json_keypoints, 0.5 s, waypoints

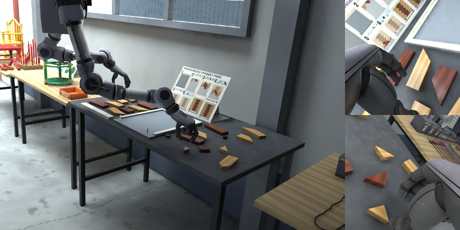R 543 -349 74, 6 -3 -100, 90 -43 7, 33, tips 15 23 124, 23 71 125, 5 71 125, -11 40 66, -27 37 60. L 290 327 145, 0 0 -100, -100 0 0, 60, tips 15 -9 124, 24 -84 125, 5 -84 125, -14 -85 122, -36 -85 110. Base. Camera 150 -1645 613, 23 92 -30, 97 -22 7
{"right": {"points": [536.1, -344.6, 193.4, 519.4, -337.1, 71.9, 567.2, -359.9, 75.5], "thumb": [15.1, 22.6, 124.3], "index": [22.6, 70.7, 125.2], "middle": [5.0, 70.7, 125.3], "ring": [-11.3, 39.9, 66.5], "little": [-27.0, 37.4, 59.9]}, "left": {"points": [289.9, 327.4, 264.5, 249.9, 327.4, 144.5, 329.9, 327.4, 144.6], "thumb": [15.2, -9.1, 124.2], "index": [23.9, -84.2, 125.4], "middle": [5.0, -84.0, 125.3], "ring": [-14.2, -84.9, 121.7], "little": [-36.0, -84.9, 109.6]}, "base": [0.0, 0.0, 0.000]}

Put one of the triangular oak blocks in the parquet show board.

{"right": {"points": [542.5, -334.4, 143.8, 525.8, -326.8, 22.3, 573.8, -349.7, 26.0], "thumb": [15.2, 23.1, 124.5], "index": [22.4, 71.2, 125.8], "middle": [5.0, 70.9, 125.3], "ring": [-11.3, 39.9, 66.6]}, "left": {"points": [289.8, 327.6, 264.2, 249.8, 327.6, 144.2, 329.8, 327.6, 144.2], "thumb": [14.7, -9.6, 123.9], "index": [23.7, -84.3, 125.4], "middle": [5.0, -83.9, 125.3], "ring": [-14.1, -85.2, 121.7], "little": [-36.4, -84.4, 108.9]}, "base": [0.0, -0.1, 0.000]}
